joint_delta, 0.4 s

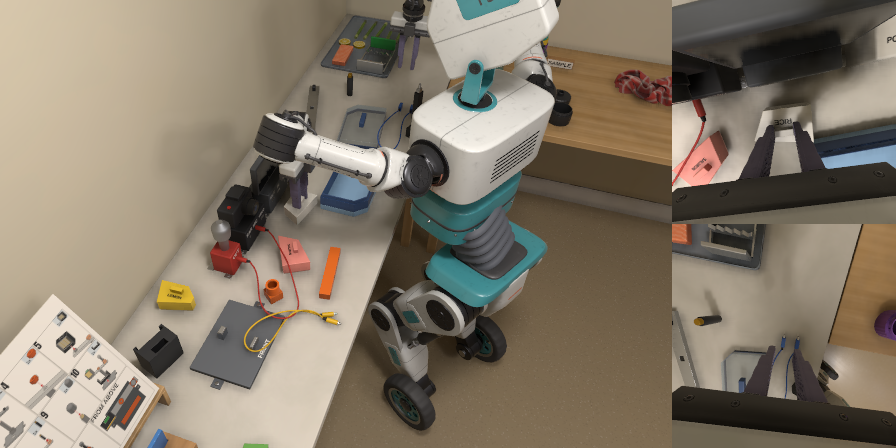R joints 119 41 -119 74 -67 86 -95, 550 -309 946, 2 1 -100, -85 -53 -3, 30. L joints -38 129 24 122 107 -58 75, 375 296 836, 0 0 -100, 44 -90 0, 32. Torso joints 277. Base. Camera -542 977 1928, 52 -46 -72, -66 -75 0

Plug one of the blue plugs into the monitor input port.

L507495492519488505515497 B500500500
